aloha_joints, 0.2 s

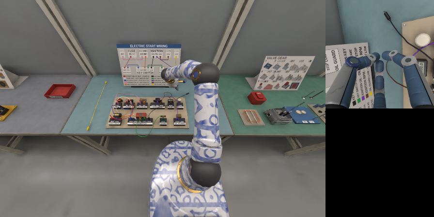R joints 5 49 28 86 -73 49 -77, 689 36 127, 44 -36 -82, -62 54 -57, 8, tips 0 -8 146, 12 7 146, -12 7 146. Torso joints 576. Base. Head 0 55. Camera 13 151 769, 57 0 -82, 0 -100 0
[0.081, 0.862, 0.488, 1.501, -1.273, 0.853, -1.339, 0.05, 0.000, -0.008, 0.146, 0.012, 0.007, 0.146, -0.012, 0.007, 0.146, 0.576, 0.000, 0.000, 0.000, 0.000, 0.960]

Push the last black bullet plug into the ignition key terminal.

[0.086, 0.869, 0.487, 1.487, -1.279, 0.849, -1.381, 0.05, 0.000, -0.009, 0.146, 0.012, 0.007, 0.146, -0.012, 0.007, 0.146, 0.576, 0.000, 0.000, 0.000, 0.000, 0.960]
